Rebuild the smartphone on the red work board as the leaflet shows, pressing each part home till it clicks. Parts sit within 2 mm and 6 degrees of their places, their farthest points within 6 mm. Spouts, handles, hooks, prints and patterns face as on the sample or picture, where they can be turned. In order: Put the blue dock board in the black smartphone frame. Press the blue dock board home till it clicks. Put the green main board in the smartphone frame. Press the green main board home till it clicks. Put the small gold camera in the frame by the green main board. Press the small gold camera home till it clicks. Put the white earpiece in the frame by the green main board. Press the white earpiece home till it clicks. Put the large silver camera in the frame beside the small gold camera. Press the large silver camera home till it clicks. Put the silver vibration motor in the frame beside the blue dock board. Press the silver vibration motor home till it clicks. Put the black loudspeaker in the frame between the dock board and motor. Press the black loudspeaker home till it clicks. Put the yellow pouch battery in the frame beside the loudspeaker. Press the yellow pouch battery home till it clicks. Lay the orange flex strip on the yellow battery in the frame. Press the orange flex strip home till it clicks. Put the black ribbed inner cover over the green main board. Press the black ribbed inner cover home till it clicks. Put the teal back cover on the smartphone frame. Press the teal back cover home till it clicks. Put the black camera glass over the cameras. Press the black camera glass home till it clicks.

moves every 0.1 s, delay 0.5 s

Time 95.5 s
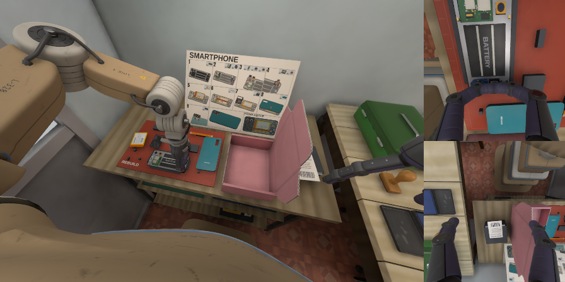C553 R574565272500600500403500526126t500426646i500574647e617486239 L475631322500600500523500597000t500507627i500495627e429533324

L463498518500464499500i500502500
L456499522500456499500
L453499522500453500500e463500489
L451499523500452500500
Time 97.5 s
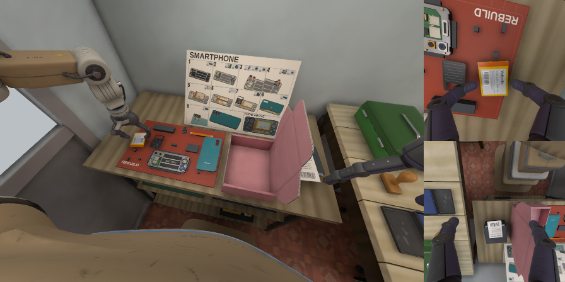C553 R573565271500600500403500526126t500426646i500574647e617485238 L423625348500600500400500500058t500537637i500463637e393533311

L501502499
L501506499
L501507499
L500505499
L500502499
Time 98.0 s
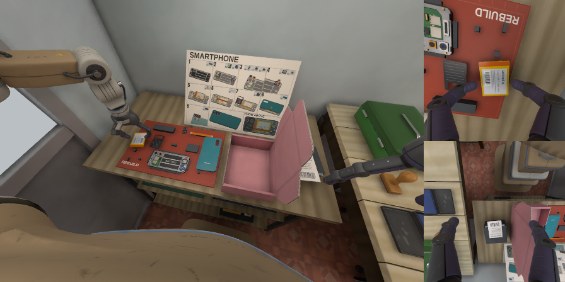C553 R573565271500600500403500526126t500426646i500574647e617485238 L424625348500600500400500500058t500537637i500463637e393533311

hold
hold
L501500499t500498498i500505494
L501502499t500495494
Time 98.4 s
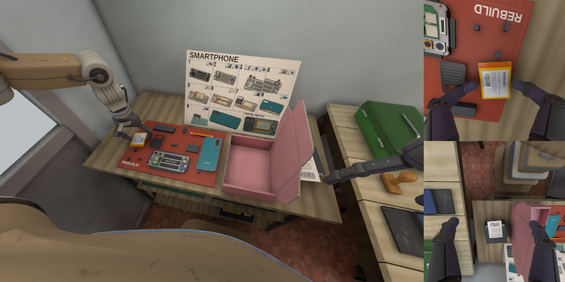C553 R573565271500600500403500526126t500426646i500574647e617485238 L424628348500600500400500501058t500537637i500463637e393534311

L500502499t500496494i500505495
L500502499t500498498i500504498
Lt500502504i500502500
Lt500499504i500505499
hold
